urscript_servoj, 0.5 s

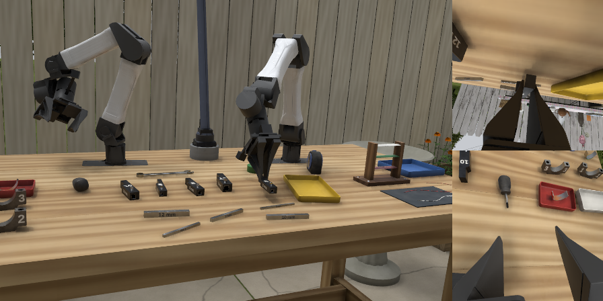R joints -112 -19 136 79 43 37, 156 -445 142, 75 -10 -65, 22 -89 39, 75. L joints 42 11 118 18 117 35, 392 74 38, 67 1 -74, -2 100 0, 12. Camera 1465 -336 360, -94 27 -21, 26 96 5
servoj([-1.9514, -0.3302, 2.3784, 1.3736, 0.7428, 0.6528]) # right
rq_move(0) # right
servoj([0.7367, 0.1917, 2.0617, 0.3067, 2.0457, 0.6087]) # left
rq_move(215) # left

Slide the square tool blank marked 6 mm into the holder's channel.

servoj([-1.2149, -0.1909, 2.2273, 1.3005, 0.9003, 0.7648]) # right
servoj([0.6774, 0.1789, 1.8325, 0.5512, 1.8063, 0.1700]) # left
rq_move(249) # left
